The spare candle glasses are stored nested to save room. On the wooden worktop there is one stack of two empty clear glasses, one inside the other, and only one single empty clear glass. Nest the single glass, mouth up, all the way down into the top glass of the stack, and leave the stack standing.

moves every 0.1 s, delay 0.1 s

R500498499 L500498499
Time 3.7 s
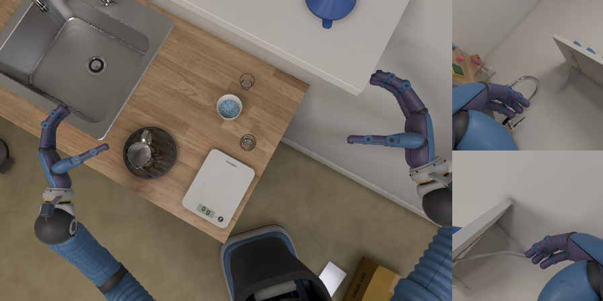C582 R563642289410502543543502590116t515473639i523611642m506611642r489611637e690724253 L412677285564497577577502436116t515527639i523389642m506389642r489389637e394787171

Ri499500500m500498500
Ri497500500m499475498r500488501
Ri495500500m499442479r499450491
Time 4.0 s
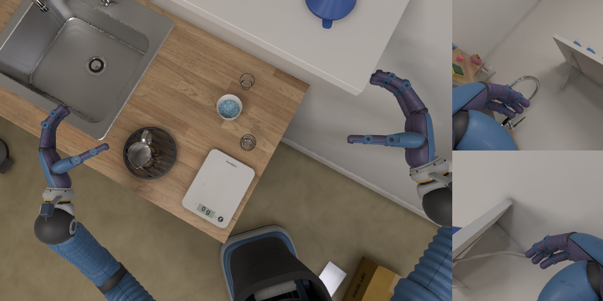C582 R563642289410502543543502590116t515473639i523611642m506611642r489611637e690724253 L412677286564497577577502436116t515527639i523389642m506389642r489389637e394787171

Ri494500500m500433453r500428464
Ri495500500m501456450r502441437
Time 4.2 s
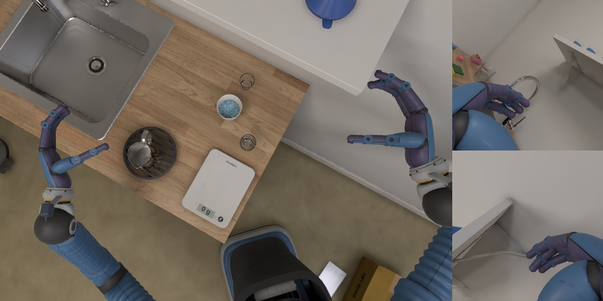C582 R563642289410502543543502590107t515473639i520611642m505579637r489590637e690724253 L412677286564497577577502436116t515527639i523389642m506389642r489389637e394787171

Rm502483464r502473446
hold
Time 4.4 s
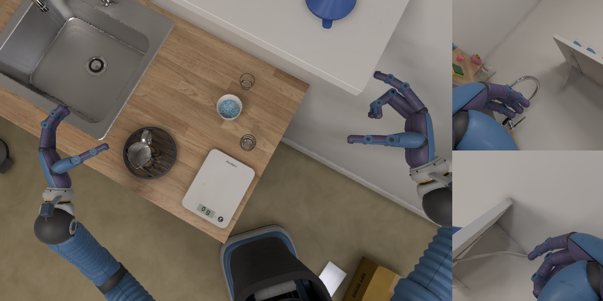C582 R563642289410502543543502590086t515473639i516611642m506538598r490536599e690724253 L412677286564497577577502436116t515527639i523389642m506389642r489389637e394787171

Rm500499493r501500492
Rt500501500m500500497
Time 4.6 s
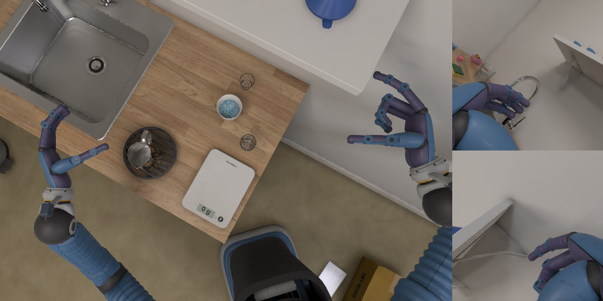C582 R563642289410502543543502590085t515473639i515611642m507534584r491531572e690724253 L412677286564497577577502436116t515527639i523389642m506389642r489389637e394787171

R499504501500500499500t500504502i500496500
R496513507500499498500t500507503i500493500
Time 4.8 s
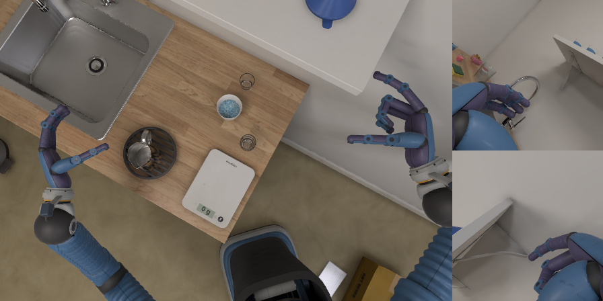C582 R563642289410502543543502590085t515473639i515611642m506534581r491531571e690724253 L412677286564497577577502436116t515527639i523389642m506389642r489389637e394787171

R493524514500499496500t500510502i500490500
R490534519500498494500t500510501i500490500
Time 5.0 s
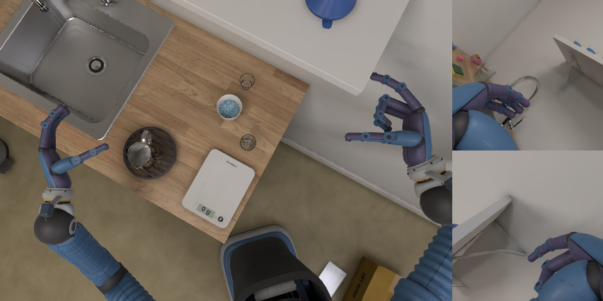C582 R563645290410503543543501590078t515477640i515607642m507534581r491531570e690725253 L412677285564497577577502436116t515527639i523389642m506389642r489389637e394787171

R488539522500497493500t500508502i500490500
R487542524500497491500t500510500i500490500
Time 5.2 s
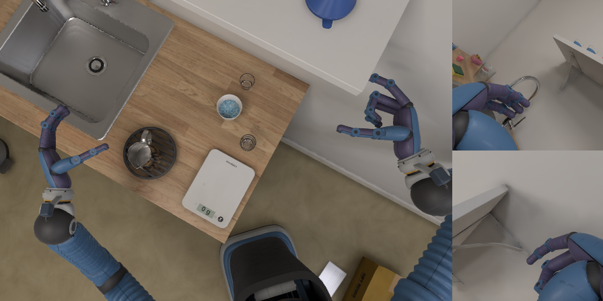C582 R560652295409507542542499591068t515484642i515600642m507534581r491531570e691728252 L412677286564497577577502436116t515527639i523389642m506389642r489389637e394787171

R487542525500497490500t500509503i500497500
R487542525500497489500t500517504i501483499m500500497r500500497
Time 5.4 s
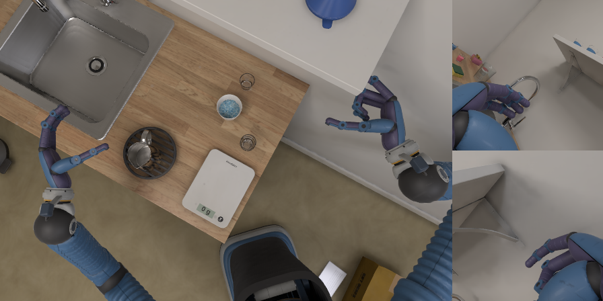C582 R558662300409513540540497592059t515489643i515593642m507534581r491531570e692732250 L412677286564497577577502436116t515527639i523389642m506389642r489389637e394787171

R486542524500497488500t500497499i500498500m500500499r499500500
R485542524499496488500t500496496i500499500m500500501r500500501
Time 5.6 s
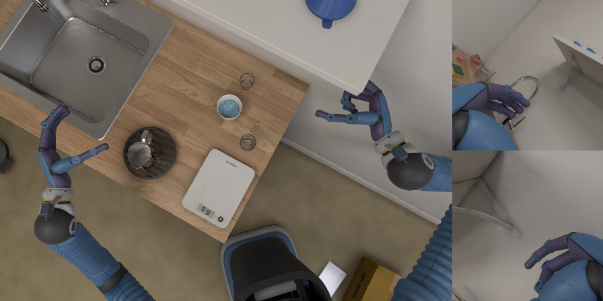C582 R555672305409520537537494593049t515497645i515588642m507534580r491532570e692735250 L412677286564497577577502436116t515527639i523389642m506389642r489389637e394787171

R484542524499496488500t500495495i499505500
R484542524500496488500t500503498m500500501
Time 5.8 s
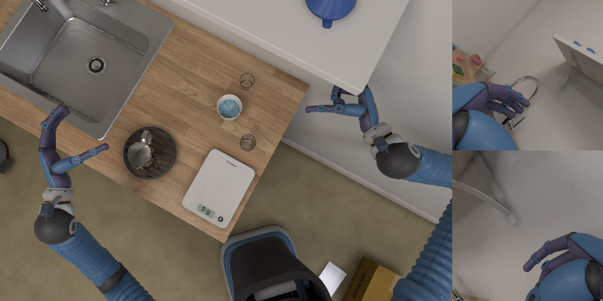C582 R552681311411528535534491594054t515492643i515587642m507534580r491531570e691737250 L412677286564497577577502436116t515527639i523389642m506389642r489389637e394787171

R484541523500496488500t500508503i500490500m500500499r500500499
R484541523500497488500t500501500i500501500m500500499r500499500e490506507
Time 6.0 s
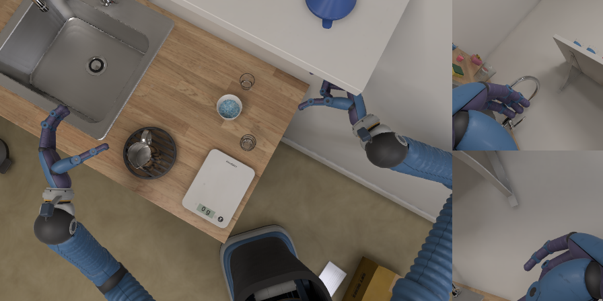C582 R548691316412536532530489595052t515494641i515588642m507534581r491532571e689739251 L412677286564497577577502436116t515527639i523389642m506389642r489389637e394787171

R483541522500497488500i500503500m499500500r500500501e486506509
R481541522500497489500m500500501r500500501
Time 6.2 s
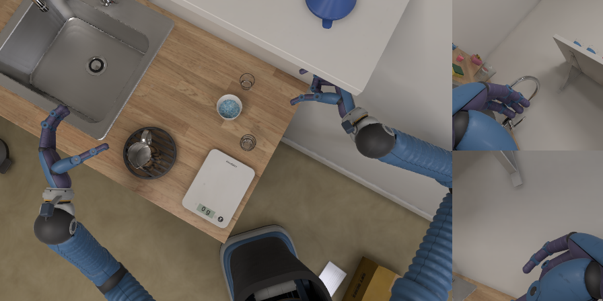C582 R545701321415544530526486596046t515498643i515582642m507534580r491531570e687741252 L412677286564497577577502436116t515527639i523389642m506389642r489389637e394787171

R480541521499497490500
R480541521499497491500
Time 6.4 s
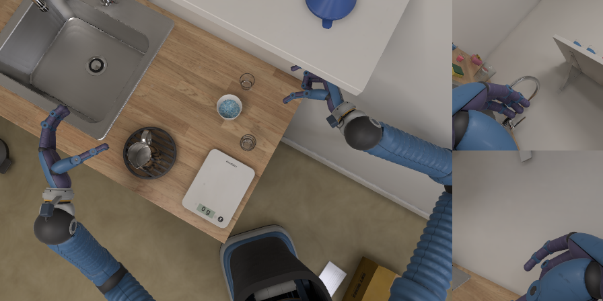C582 R541710326418551527523484596051t515495642i515588642m506534580r491531571e684742254 L412676285564497577577502436116t515527639i523389642m506389642r489389637e394787171

R481538518500498492500
R482533515500499494500
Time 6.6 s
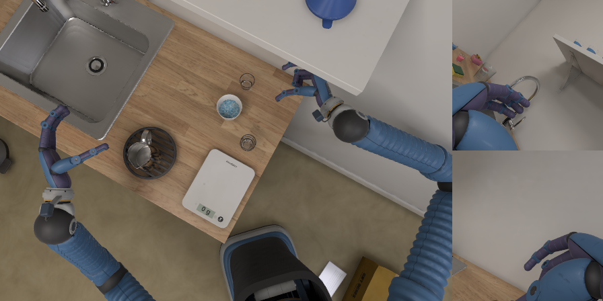C582 R537720330421556525519484597051t515495642i515588642m507534581r491531571e680745257 L412677286564497577577502436116t515527639i523389642m506389642r489389637e394787171

R485524510500499496500
R489517507
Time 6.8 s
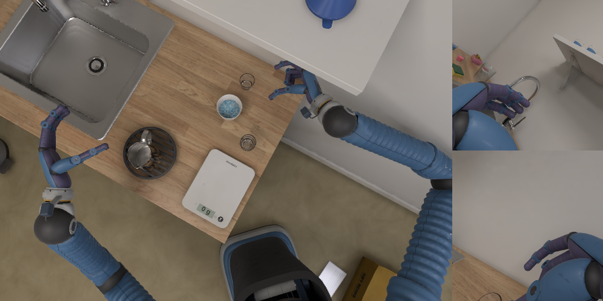C582 R533728334424560524517483597051t515495642i515588642m507534581r491531571e677747258 L412677286564497577577502436116t515527639i523389642m506389642r489389637e394787171

R494509503
R498503501
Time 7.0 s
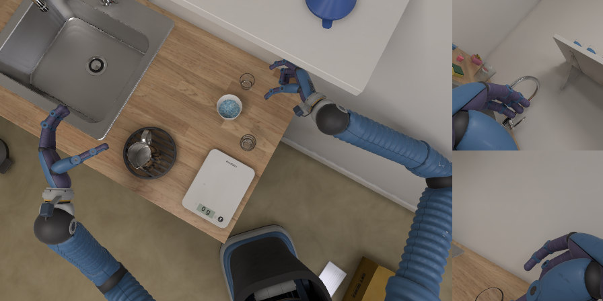C582 R530732336425562523516483597051t515495642i515588642m507534581r491531571e674749259 L412677286564497577577502436116t515527639i523389642m506389642r489389637e394787171

hold
R500498499
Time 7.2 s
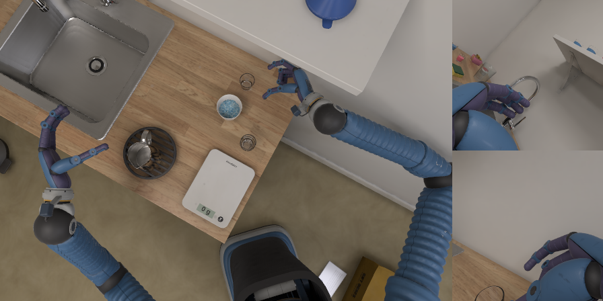C582 R530733336425561524516483597051t515495642i515588642m507534581r491531571e674750259 L411677285564497577577502436116t515527639i523389642m506389642r489389637e394787171

hold
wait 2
R501496498
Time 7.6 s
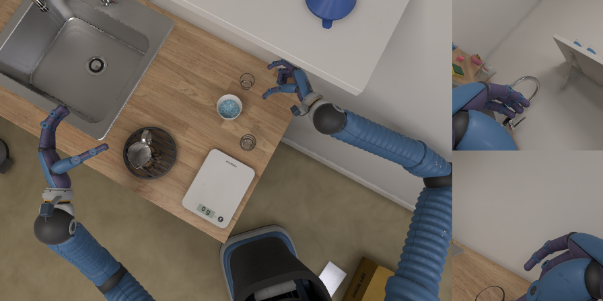C582 R529733336425561524516483597051t515495642i515588642m507534581r491531571e674750260 L411677285564497577577502436116t515527639i523389642m506389642r489389637e394787171

hold
hold
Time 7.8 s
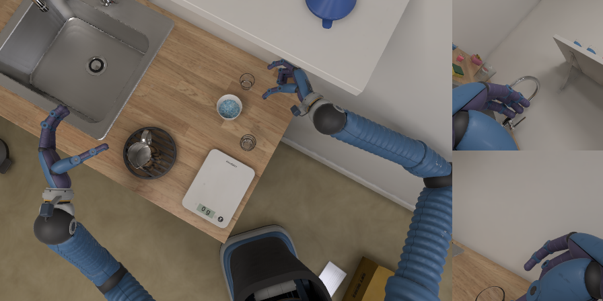C582 R529733336425561524516483597051t515495642i515588642m507534581r491531571e674750260 L412677285564497577577502436116t515527639i523389642m506389642r489389637e394787171

R501498499
hold
R500499499
R496504502
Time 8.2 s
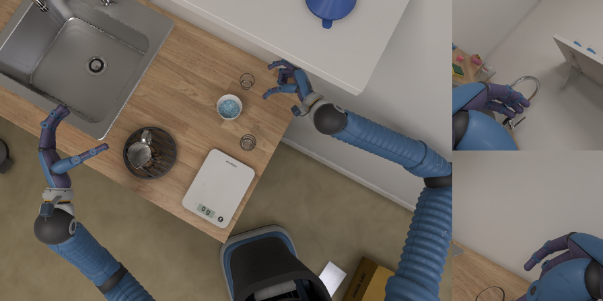C582 R530733336425561524516483597051t515495642i515588642m507534581r491531571e674749259 L412677285564497577577502436116t515527639i523389642m506389642r489389637e394787171

R490511505
R483517507
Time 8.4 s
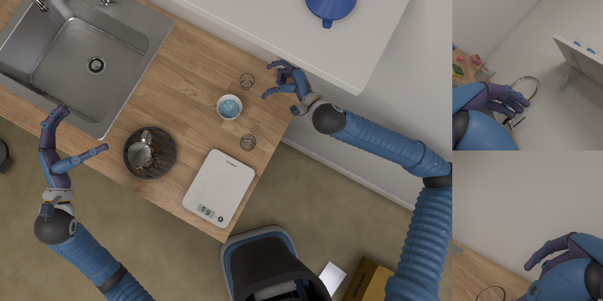C582 R528734337425561524516483597051t515495642i515588642m507534581r491531571e673750260 L412677285564497577577502436116t515527639i523389642m506389642r489389637e394787171

R479520508
R480519506
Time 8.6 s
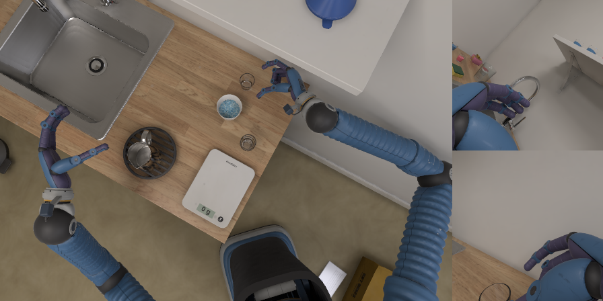C582 R524739338425561524516483597051t515495642i515588642m507534581r491531571e670752261 L411677285564497577577502436116t515527639i523389642m506389642r489389637e394787171

R482515503501500499500 L501498498
R485510501
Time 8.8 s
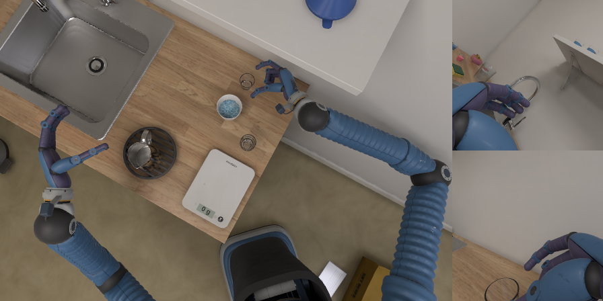C582 R520743340425562524516483597051t515495642i515588642m507534581r491531571e666755262 L411677286564497577577502436116t515527639i523389642m506389642r489389637e394787171

R487508500t500502500i500498500
R490507499t500501500i500499500 L501498499
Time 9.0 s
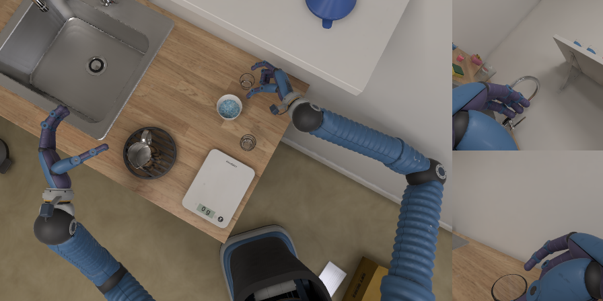C582 R517745340425562524516482597051t515495642i515588642m507534581r491531571e663756263 L411677285564497577577502436116t515527639i523389642m506389642r489389637e394787171

R492505499t500510502i501489499m500500498r500500498
R496502500t499501500i500499500m500500499r500500499
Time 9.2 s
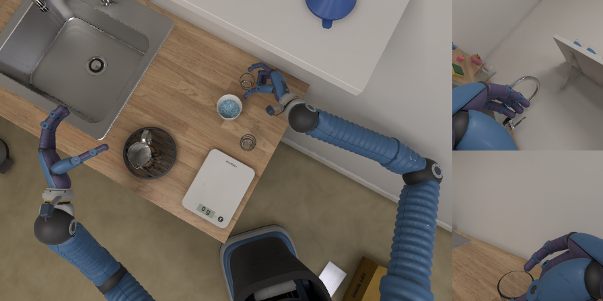C582 R514747340425562524516482597048t515497642i515586642m507534581r491531571e661758264 L411677285564497577577502436116t515527639i523389642m506389642r489389637e394787171

Rt500505501i500495500
Rt500497499i500503500m500499501r500500501
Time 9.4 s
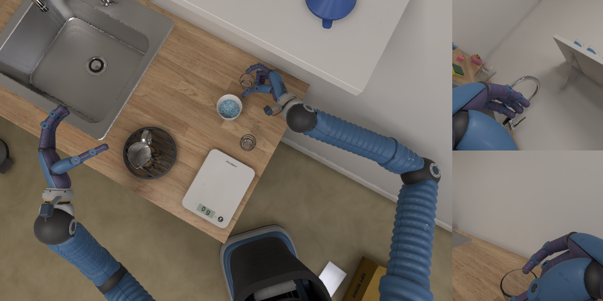C582 R513748340425562524516482597043t515501643i515583642m507535580r491531570e660758264 L411677285564497577577502436116t515527639i523389642m506389642r489389637e394787171

hold
Rt500501500i500498500
Rt500505501i500495501
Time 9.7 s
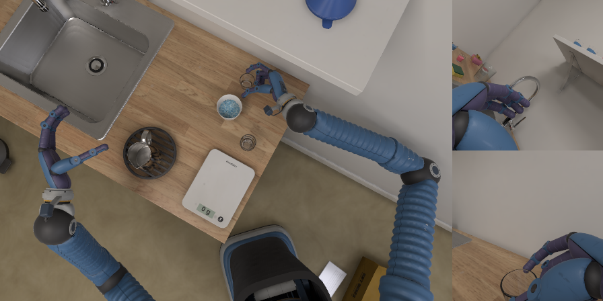C582 R513748340425562524516482597044t515500643i515583642m507534580r491531571e660758264 L411677285564497577577502436116t515527639i523389642m506389642r489389637e394787171

hold
Rt499505501i500495500
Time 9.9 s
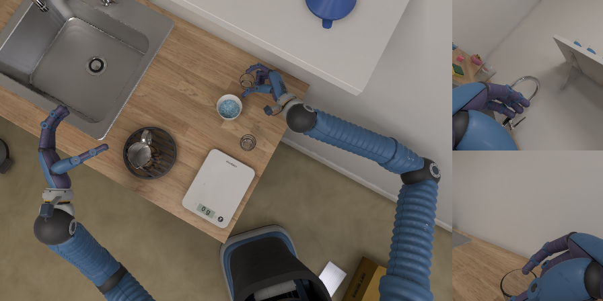C582 R513748340425562524516482597039t516502643i515579642m507534580r491531571e660758264 L411677285564497577577502436116t515527639i523389642m506389642r489389637e394787171

Rt499504500i500494499
Rt499504500
Rt500502500i500497499
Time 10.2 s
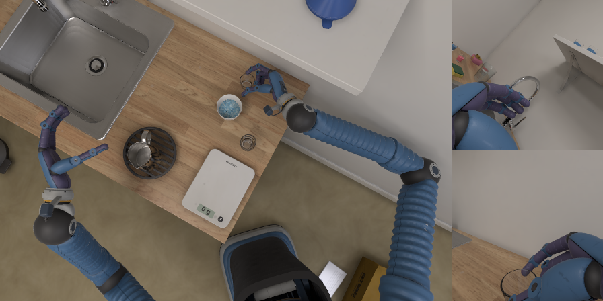C582 R513748340425562524516482597036t515504644i515577642m507535580r491531571e660758264 L411677285564497577577502436116t515527639i523389642m506389642r489389637e394787171

Rt500507502i501492499m500500497r500501497
Rt500512502i501487497m500500496r500500496
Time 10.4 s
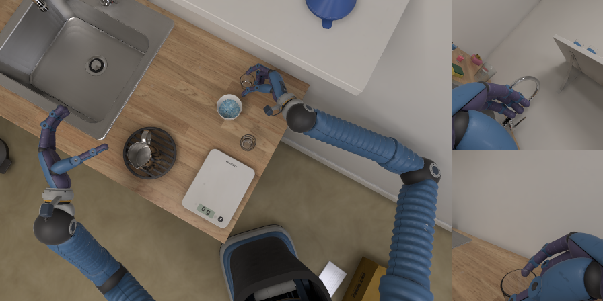C582 R513748340425562524516482597036t516505643i515576642m507535580r491531571e660758264 L411677285564497577577502436116t515527639i523389642m506389642r489389637e394787171

Rt500513502m500500496r500500496
R501497499t499512501i500486497m500500496r500501496
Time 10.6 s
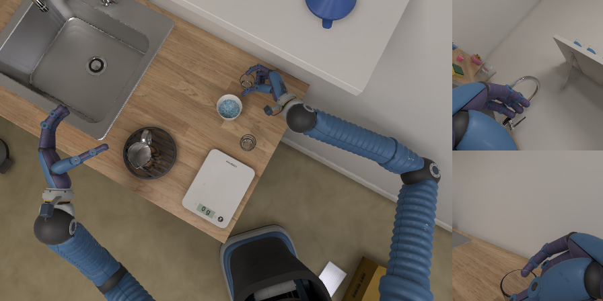C582 R513748340425562524516482597033t516507644i515575642m506535578r491532568e660758264 L411677285564497577577502436116t515527639i523389642m506389642r489389637e394787171

R501491498i501486497m500500496r500501496
R501483498m500500496r500501496
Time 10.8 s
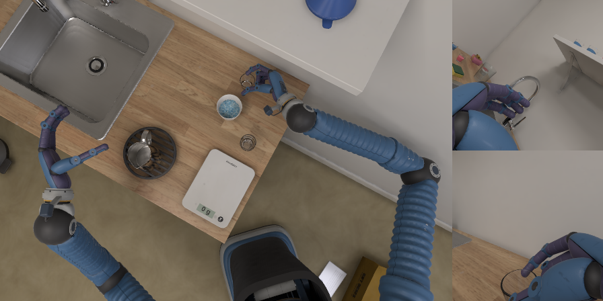C582 R513747340425562524516482597032t516508645i515575642m506535576r491532566e660758264 L411677285564497577577502436116t515527639i523389642m506389642r489389637e394787171

R501473496t500510501m500500496r500501497
R501465493m500500496r500501497
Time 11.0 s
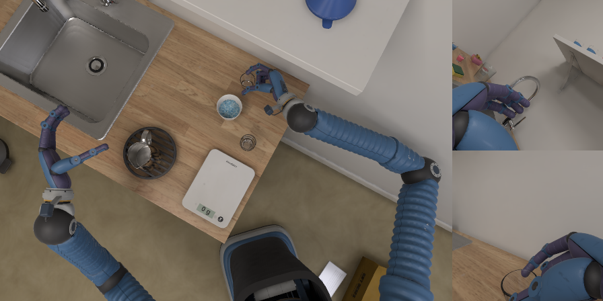C582 R513745340425562524516482597032t515508644i515575642m506535574r491533563e659757265 L411677285564497577577502436116t515527639i523389642m506389642r489389637e394787171

R501460485500498500500m501500496r500501497
R502459477500496500500
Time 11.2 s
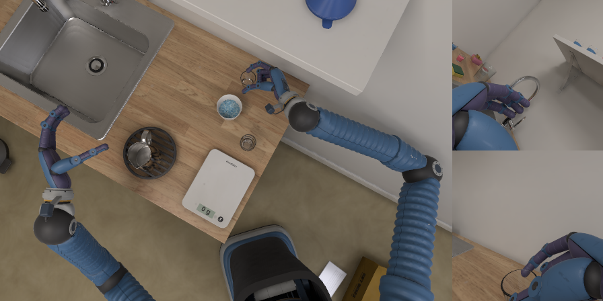C582 R514738339425562524516482597032t515508645i515575642m506536572r491534561e659754266 L412677285564497577577502436116t515527639i523389642m506389642r489389637e394787171

R502462467500494501500m500501496r500502498
R502469460500494501500
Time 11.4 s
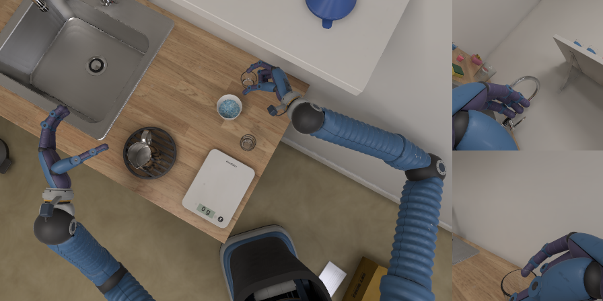C582 R514730334425562522514482597032t515508645i515575642m507536570r491534559e660750267 L411677285564497577577502436116t515527639i523389642m506389642r489389637e394787171

R502479455499493500500
R502485452499492500500
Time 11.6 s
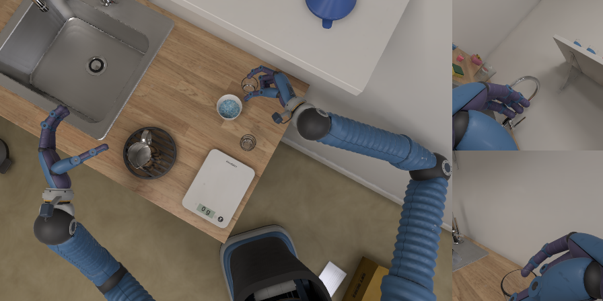C582 R514723326423561519509482598033t515508645i515575642m507537567r491536558e662747267 L411677285564497577577502436116t515527639i523389642m506389642r489389637e394787171

R502491451500492500500e512495495
R502496452500493500500e511498495
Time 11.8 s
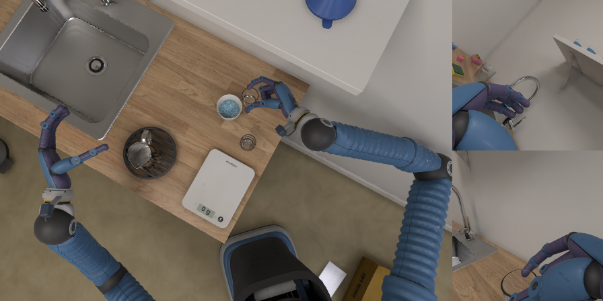C582 R514720315423562514504483598033t515508645i515575642m506537567r491536558e664746266 L411677285564497577577502436116t515527639i523389642m506389642r489389637e394787171

R501499455500494500500e509501495
R501502460499495500500
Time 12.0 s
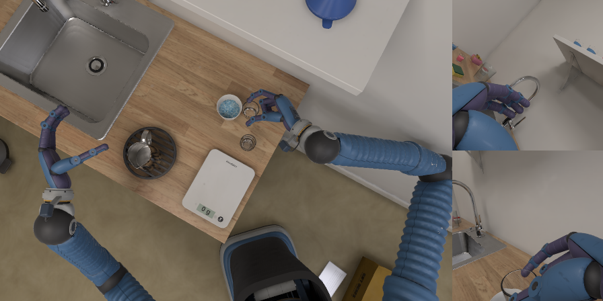C582 R514719305422562511499482598033t515508645i515575642m506537567r491536558e667745265 L411677285564497577577502436116t515527639i523389642m506389642r489389637e394787171

R501503468500496500500
R501505474500497500500
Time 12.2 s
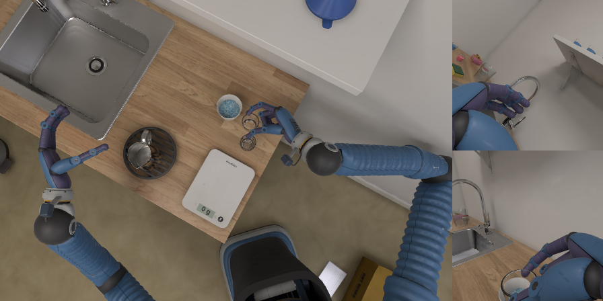C582 R514720296422562508496482598033t515508645i515575642m506537567r491536558e668745264 L411676285564497577577502436116t515527639i523389642m506389642r489389637e394787171

R501505480
R501503486499498500500
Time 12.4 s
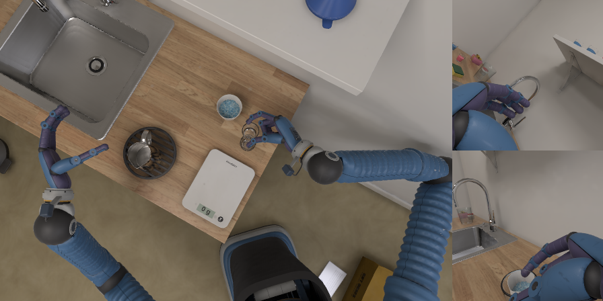C582 R514721291422562506494482598033t515508645i515575642m506537567r491536558e669746263 L412677285564497577577502436116t515527639i523389642m506389642r489389637e394787171

R501501493
R501499497
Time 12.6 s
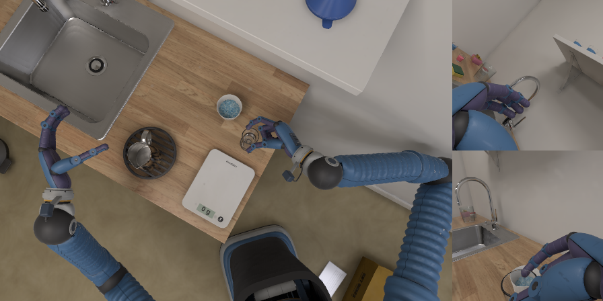C582 R514723288421562505493483598033t515508645i515575642m506537567r491536558e669747263 L412677285564497577577502436116t515527639i523389642m506389642r489389637e394787171

hold
hold
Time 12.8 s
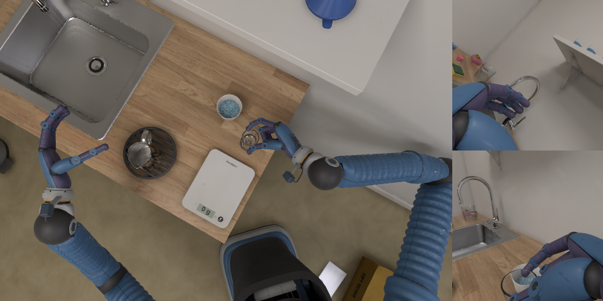C582 R514723287421562504492483598033t515508645i515575642m506537567r491536558e670747263 L412677285564497577577502436116t515527639i523389642m506389642r489389637e394787171

R500503499501500502500
R500508499
